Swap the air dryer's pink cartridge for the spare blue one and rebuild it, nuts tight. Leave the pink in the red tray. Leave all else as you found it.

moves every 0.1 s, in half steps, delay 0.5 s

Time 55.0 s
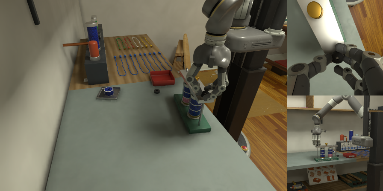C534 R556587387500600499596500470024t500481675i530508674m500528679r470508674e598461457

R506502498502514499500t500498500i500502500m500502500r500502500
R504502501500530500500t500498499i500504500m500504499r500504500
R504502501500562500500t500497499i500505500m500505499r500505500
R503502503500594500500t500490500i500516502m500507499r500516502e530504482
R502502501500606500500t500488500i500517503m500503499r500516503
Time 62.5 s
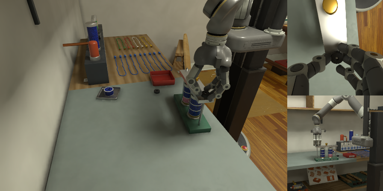C534 R557587387500600500600500494026t500478675i530514676m500527679r470514676e596461458

R501500502500606500500t500491500i500513502m500502499r500512502
R500500500502608499500t500494500m500500499r500510502
R500500500500608500500i500505501e534506479
R500500500500608500500m500498500
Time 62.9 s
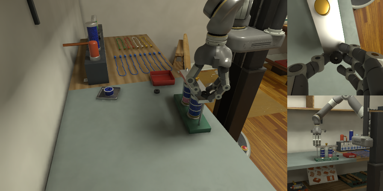C534 R557587387500600500597500477032t500475675i530517676m500530679r470517676e598461457

R501498502500606500500m500499500
R501498502500606500500m500499500r500501500
R501500502500608500500e536510480
R502502499500608500500
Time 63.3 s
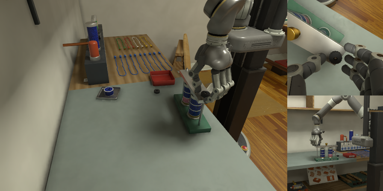C534 R557587387500600500551500414043t500467675i530529677m500533678r470529678e603461454

R501500498500606500500
R500500500500606500500
R500500500500606500500e539518477
R502500499500606500500
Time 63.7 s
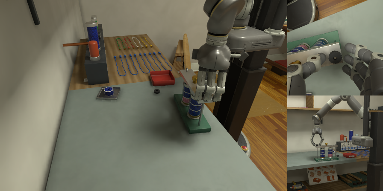C534 R557587387500600500472500404042t500466675i530531678m500532678r470531678e610463450

R502500499500608500500
R498500501500608500500e541528475
R498500501500606500500
R501500498500606500500
